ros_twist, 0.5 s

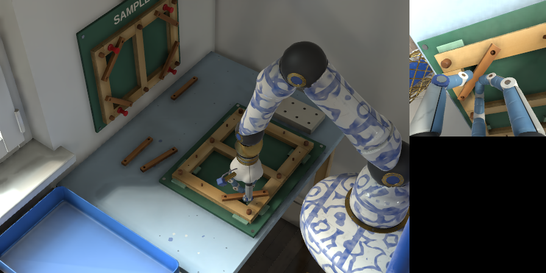R 408 66 31, 0 0 -100, 71 -71 0, 8, tips 0 -18 146, 5 8 142, -5 8 142. Base. Camera -116 966 1352, 41 -55 -72, -80 -59 0

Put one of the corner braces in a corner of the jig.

twist: {linear: {x: 0.000, y: 0.000, z: 0.002}, angular: {x: 0.00, y: 0.00, z: 0.00}}
gripper: {position: 0.011}
thumb: {thumb_x: 0.000, thumb_y: -0.054, thumb_z: 0.031}
index: {index_x: 0.044, index_y: 0.034, index_z: 0.036}
middle: {middle_x: -0.044, middle_y: 0.034, middle_z: 0.036}
cmd_vel: {linear: {x: 0.000, y: 0.000}, angular: {z: 0.000}}
